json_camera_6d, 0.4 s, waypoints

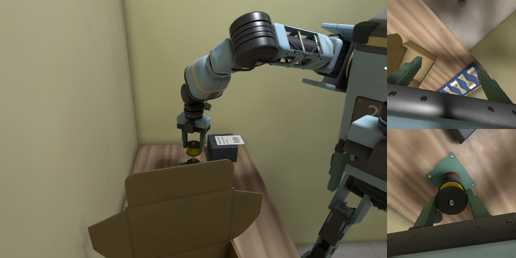R 0 64 931, -1 89 46, 92 18 -34, 55. L 270 112 371, 0 89 45, 59 36 -72, 110. Camera 602, 1 -89 -45
{"right": {"position": [0.000, 0.064, 0.931], "rotation": [0.384, -0.421, 0.822, 0.923, 0.181, -0.339], "gripper": 0.055}, "left": {"position": [0.270, 0.112, 0.371], "rotation": [0.808, -0.263, 0.527, 0.589, 0.362, -0.723], "gripper": 0.110}}

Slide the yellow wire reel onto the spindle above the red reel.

{"right": {"position": [0.000, 0.103, 0.952], "rotation": [0.384, -0.421, 0.822, 0.923, 0.182, -0.338], "gripper": 0.045}, "left": {"position": [0.270, 0.111, 0.371], "rotation": [0.809, -0.263, 0.526, 0.588, 0.362, -0.723], "gripper": 0.110}}
